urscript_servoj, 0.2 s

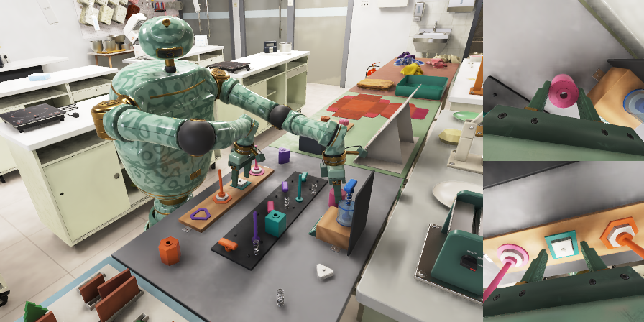R joints 103 0 -106 106 121 -86 -52, 329 59 41, -16 0 -99, -1 -100 0, 63. L joints 80 6 -55 52 84 -117 -82, 668 120 52, 14 7 -99, 42 -91 0, 49. Torso joints 248. Base. Camera 917 -719 616, -53 71 -46, 82 58 -5
servoj([1.7957, 0.0071, -1.8426, 1.8415, 2.1109, -1.5047, -0.9038]) # right
rq_move(108) # right
servoj([1.3990, 0.1125, -0.9543, 0.9041, 1.4640, -2.0407, -1.4296]) # left
rq_move(141) # left
set_torso([0.248])
set_base([0.000, 0.000, 0.0000])

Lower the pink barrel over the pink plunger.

servoj([1.8614, 0.0758, -1.8053, 1.8882, 2.1881, -1.5405, -0.9234]) # right
rq_move(89) # right
servoj([1.3994, 0.1652, -0.9398, 1.0667, 1.5912, -2.2158, -1.2191]) # left
rq_move(159) # left
set_base([0.000, 0.000, -0.0001])
